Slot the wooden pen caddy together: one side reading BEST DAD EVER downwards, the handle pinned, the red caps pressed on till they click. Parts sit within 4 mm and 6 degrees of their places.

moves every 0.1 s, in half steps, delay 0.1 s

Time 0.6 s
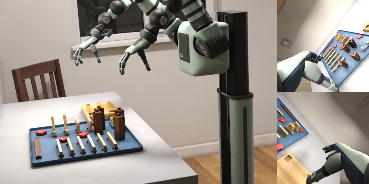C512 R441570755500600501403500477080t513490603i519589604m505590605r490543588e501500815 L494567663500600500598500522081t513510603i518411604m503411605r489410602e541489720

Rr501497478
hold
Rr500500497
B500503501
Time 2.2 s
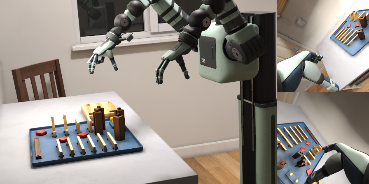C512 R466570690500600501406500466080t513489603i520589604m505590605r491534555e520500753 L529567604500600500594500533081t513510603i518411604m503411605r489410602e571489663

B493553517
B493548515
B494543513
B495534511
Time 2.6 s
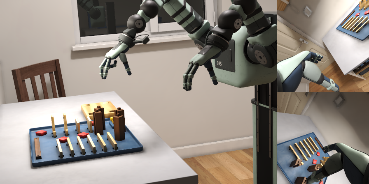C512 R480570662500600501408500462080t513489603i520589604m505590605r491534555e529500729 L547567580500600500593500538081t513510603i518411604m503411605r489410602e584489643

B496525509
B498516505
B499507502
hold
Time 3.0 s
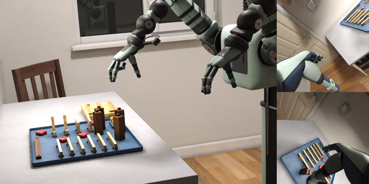C512 R486570650500600501409500460080t513489603i520589604m505590605r491534555e533500721 L555567569500600500592500540081t513510603i518411604m503411605r489410602e590489636

hold
hold
hold
R497500505t500501500i500496501m500499500
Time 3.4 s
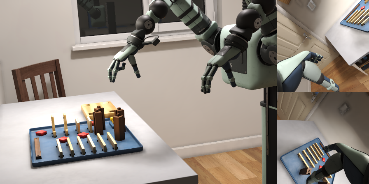C512 R485570652500600501409500460080t513489603i520589604m505590605r491534555e533500721 L554567571501600500592500540081t513510603i518411604m503411605r489410602e590489635

R485502517t500504501i500493501m500496500 L502498501
R471506532t500507501i500490501m500492500
R458510545t500510501i500490500m500490500
R445518555t500511501i500490500m500489500
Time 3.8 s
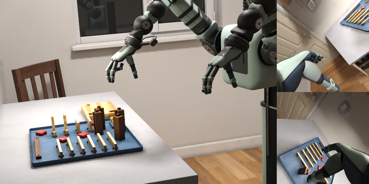C512 R481571656500600501409500460075t513495604i520580606m505584605r491534555e530501726 L555567570500600500592500540081t513510603i518411604m503411605r489410602e590489635

R435524564500498500500t500511500i500490500m500489500
R432534569499498502500t500511500i500496500m500489500
R432542569t500504500i500496500m500495500
R438552563t500504500m500496500
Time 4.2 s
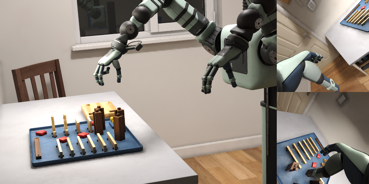C512 R467578670500600501409500459050t513508605i520570606m505571605r491534555e524507735 L554567570501600500592500540081t513510603i518411604m503411605r489410602e590489635

R445562555500498500500t500503500
R462564540t500513499i500494500m500494499r500500498
R473564528t500501500i500499500m500499500r500500501
R486554515t500499500r500500501e477538507
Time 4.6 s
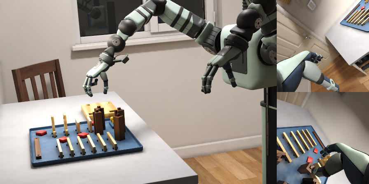C512 R455592680500600501409500458039t513515605i520566606m505566605r491534554e518515740 L554567570501600500592500540081t513510603i518411604m503411605r489410602e590489635

R496544507e482532503
R500532504
R502520501
R503508499
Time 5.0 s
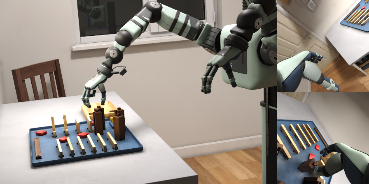C512 R454601682500600501409500458043t513512605i520567605m505568605r491534556e516520740 L554567570501600500592500540081t513510603i518411604m503411605r489410602e590489635

hold
hold
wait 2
R503496502
hold
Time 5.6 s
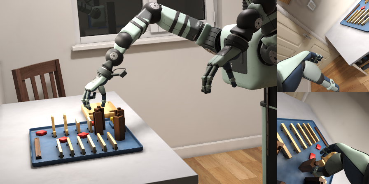C512 R454602682500600501409500458043t513512605i520567605m505568605r491534556e516520740 L554567570501600500592500540081t513510603i518411604m503411605r489410602e590489635

hold
hold
R502504504
R503512507499502502500
R501520506
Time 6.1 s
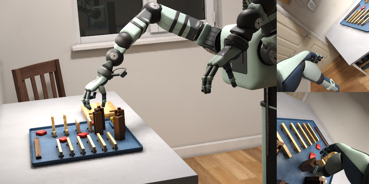C512 R454603683500600500409500458043t513512605i520567605m505568605r491534556e515520741 L554567570501600500592500540081t513510603i518411604m503411605r489410602e590489635

R501526503
R501528503
R502522501
R503514502
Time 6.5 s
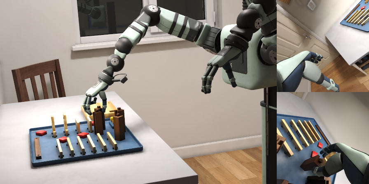C512 R454609683499600500409500458043t513512605i520567605m505568605r491534556e514523740 L554567570501600500592500540081t513510603i518411604m503411605r489410602e590489635

R503508502
hold
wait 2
Rt500504500i500496500m500496500
R502500501t500505500i500495500m500495500
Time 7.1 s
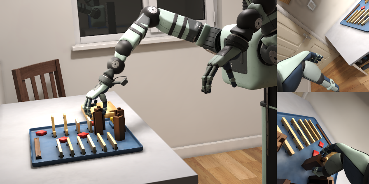C512 R454610683499600500409500459043t513512605i520567605m505568605r491534556e514524740 L554567570501600500592500540081t513510603i518411604m503411605r489410602e590489635

Ri500495500m500495500
Rt500505500i500495500m500495500
Rt500504500i500494500m500495500
R503498499t500504500i500494500m500495500
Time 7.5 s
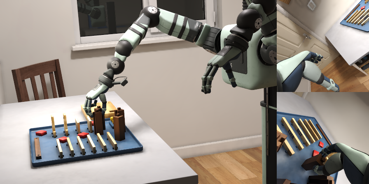C512 R454610683499600500409499459031t513517605i520561606m505561605r491534556e514524740 L554567570501600500592500540081t513510603i518411604m503411605r489410602e590489635

Rt500505500i500494500m500495500
Rt500502500i500494500m500495500
R502496501i500498499m500499499
R502486501t501512497i499495498m500496498r500500499
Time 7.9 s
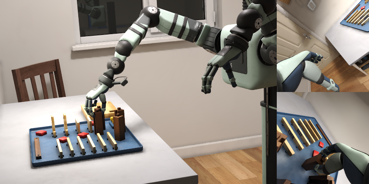C512 R454610683499600500409499459025t513518605i520556606m505557606r491534556e514524740 L554567570501600500592500540081t513510603i518411604m503411605r489410602e590489635

R502470501t502523493i499491497m500492497r500500497
R502448504t503528490i498488496m500489496
R503426507t502526491i498487496
R503404514i498486496m499487495r500500498
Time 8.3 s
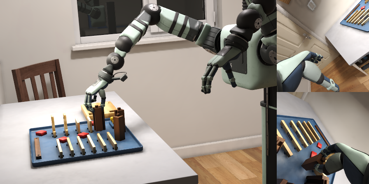C512 R454602684499600500409499458022t513521604i520556605m506557605r491534553e517518742 L554567570501600500592500540081t513510603i518411604m503411605r489410602e590489635

R504390524500502500500r500500498
R506386536500504500500t503525491r500500498
R507390549500506500500e536462536
R509400566500506500500r500500498e536470545
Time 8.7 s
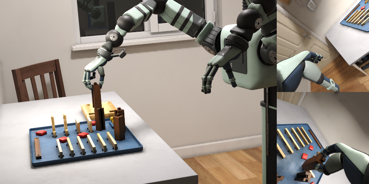C512 R455578690499600500408499460022t513521604i520556606m505556605r491534551e525508749 L554567570501600500592500540081t513510603i518411604m503411605r489410602e590489635

R510412579500506500500e537472551
R514430595500508500500e539480559
R519454608501510498500r500501498e538494568
R521484616501512498500
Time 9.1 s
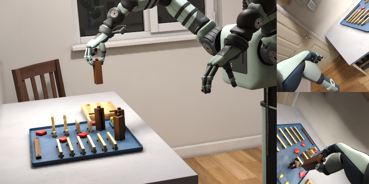C512 R457561709499600499406499466022t513521604i520556606m505556605r491534549e534504764 L554567570501600500592500540081t513510603i518411604m503411605r489410602e590489635

R522512614502512501500
R522542605502510501500
R522568591500508500500r500501499
R519588573500506500500
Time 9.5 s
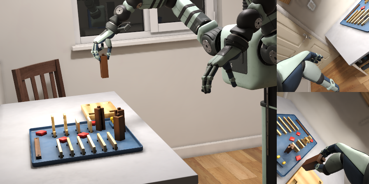C512 R462566732499600500404499473022t513521604i520556606m505556605r491535548e541512782 L554567571500600500592500540081t513510603i518411604m503411605r489410602e590489635

R516598554501506498500e494584560
R512598533e484598549
R509590520e485592536
R507576511502502501500e489572522
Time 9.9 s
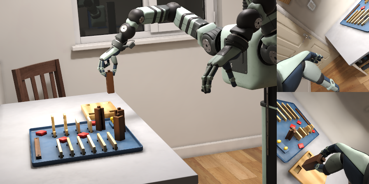C512 R465588743500600500403500476022t513521604i520556606m505556605r491536547e539532793 L554567571501600500592500540081t513510603i518411604m503411605r489410602e590489635

R504558505e493548512
R504538500e495524504
R503524499e497508501
R503510499e498500499
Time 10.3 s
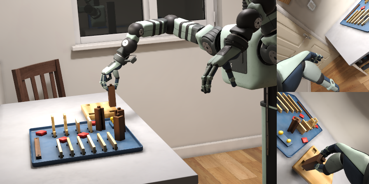C512 R466600744500600500403500477022t513521604i520556606m505556605r491536547e538539795 L554567571501600500592500540081t513510603i518411604m503411605r489410602e590489635

hold
hold
hold
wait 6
R502502497497500501500
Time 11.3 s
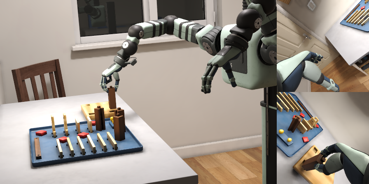C512 R466601744500600500403500477022t513521604i520556606m505556605r491536547e538539795 L554567571501600500592500540081t513510603i518411604m503411605r489410602e589489635

R504508493496498500500
R505510496
R502506497
R501504498
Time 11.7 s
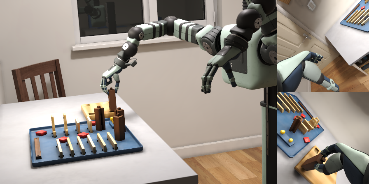C512 R466603743500600498403500476022t513521604i520556606m505556605r491536547e538540795 L554567571501600500592500540081t513510603i518411604m503411605r489410602e589489635

R502506501
R502506501
R503504499
hold
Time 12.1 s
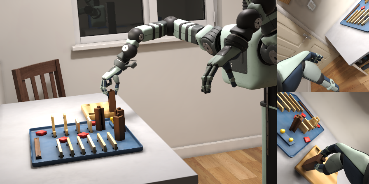C512 R465605744500600498403500476022t513521604i520556606m505556605r491536547e538540795 L554567571501600500592500540081t513510603i518411604m503411605r489410602e589489635

R503500499
hold
hold
hold
R504506500
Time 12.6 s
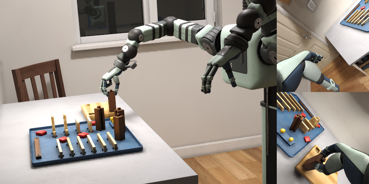C512 R465605744500600498403500476022t513521604i520556606m505556605r491536547e538540795 L554567571501600500592500540081t513510603i518411604m503411605r489410602e589489635

R504514500
R503514499
R503508499 L503500499
R503504499
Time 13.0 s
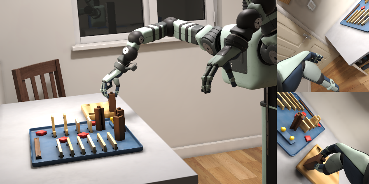C512 R465608744500600498403500476022t513521604i520556606m505556605r491536547e538541795 L554567571501600500592500540081t513510603i518411604m503411605r489410602e589489635

hold
hold
Rt501513497i499493498m500494498
Rt500499500i500499500m500499500
Ri500501500m500501500
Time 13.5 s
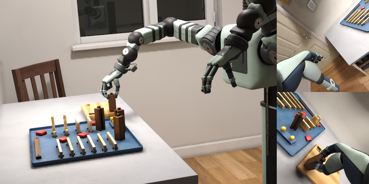C512 R465608744500600498403500476024t513520605i519556606m505556605r491536547e538541795 L554567571501600500592500540081t513510603i518411604m503411605r489410602e589489635

hold
Rt500501500i500501500m500501500
R503498499499500502500t500499500i500501500m500501500
Rt500496500i500506500m500505500
Rt500492500i500509500m500509500r500499504
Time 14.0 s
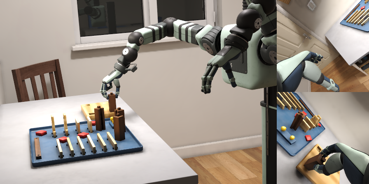C512 R465608744500600498403499476027t513518605i520558606m505558605r491536547e538542796 L554567571501600500592500540081t513510603i518411604m503411605r489410602e589489635

Rt500492500i500509500m500509500r500498505
Rt500495500r500498507
Rm500502500
Rr500500503
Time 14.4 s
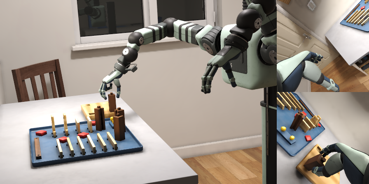C512 R465608744500600498403499476044t513511605i520567606m505568605r492534553e538542796 L554567571501600500592500540081t513510603i518411604m503411605r489410602e589489635

hold
Rt500501500r500500501
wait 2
R503488499
R504476498
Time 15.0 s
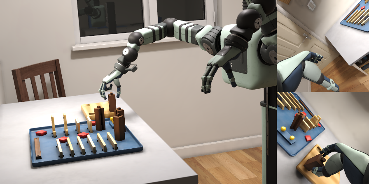C512 R465607744499600498403499476044t513511605i520568606m505568605r492534555e538541796 L554567571501600500592500540081t513510603i518411604m503411605r489410602e589489635

R500458488500498500500
R494446475500492500500
R486448449503484499500
R479454424503476499500
